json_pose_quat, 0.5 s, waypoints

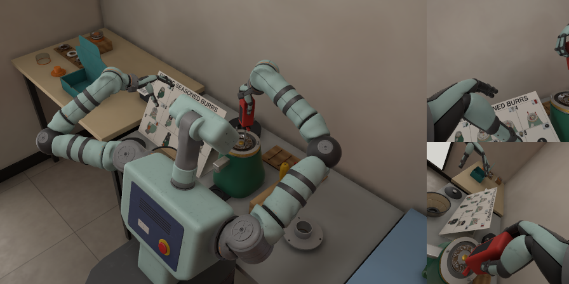R 457 115 388, 2 -3 -100, 40 92 -2, 36, tips 15 13 104, 16 61 105, 3 61 105. L 330 402 358, 42 -46 -78, -91 -20 -37, 81, tips 13 10 103, 18 -89 104, 3 -89 105. Base. Camera -394 -603 1193, 53 54 -66, 72 -69 1
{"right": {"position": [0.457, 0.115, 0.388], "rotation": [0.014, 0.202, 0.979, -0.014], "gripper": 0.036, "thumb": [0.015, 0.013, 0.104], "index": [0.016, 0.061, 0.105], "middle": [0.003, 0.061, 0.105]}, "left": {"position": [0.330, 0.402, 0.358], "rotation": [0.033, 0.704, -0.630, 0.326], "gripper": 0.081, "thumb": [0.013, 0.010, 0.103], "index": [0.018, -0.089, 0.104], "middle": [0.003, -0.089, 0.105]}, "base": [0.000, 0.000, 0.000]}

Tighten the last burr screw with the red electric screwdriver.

{"right": {"position": [0.457, 0.115, 0.384], "rotation": [0.013, 0.202, 0.979, -0.014], "gripper": 0.020, "thumb": [0.015, 0.047, 0.093], "index": [0.017, 0.040, 0.099], "middle": [0.003, 0.052, 0.102]}, "left": {"position": [0.331, 0.401, 0.358]}}
